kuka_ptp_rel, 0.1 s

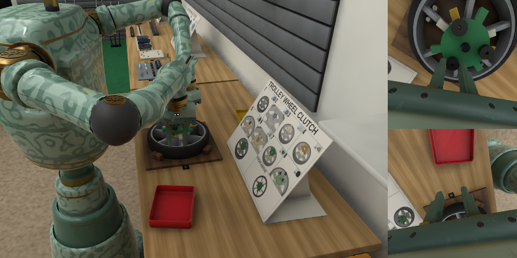R joints 89 36 -92 115 -129 105 129, 401 -121 161, 0 0 -100, -99 -13 0, 33. L joints 109 27 -128 111 110 -67 138, 411 133 106, 0 0 -100, -66 75 0, 24. Torso joints 388. Base. Camera 500 -909 679, -5 86 -51, 100 6 -1

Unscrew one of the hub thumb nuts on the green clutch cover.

L: PTP_REL {A1 0.58, A2 -0.24, A3 -0.57, A4 -0.04, A5 0.65, A6 0.59, A7 5.24}
L: GRIP(0.0)
